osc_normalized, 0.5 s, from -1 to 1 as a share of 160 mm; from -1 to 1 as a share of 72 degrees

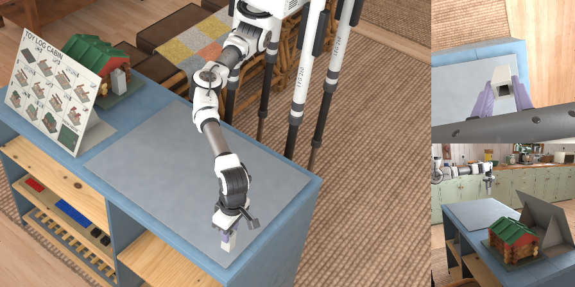R 810 370 119, -2 0 -100, 100 6 -2, 30. Base. Camera 1571 875 1360, -57 -43 -70, -64 77 5

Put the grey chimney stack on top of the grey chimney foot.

[-0.193, -0.542, 0.104, -0.023, 0.014, -0.006, 1.00, 0.000, 0.000, 0.000]
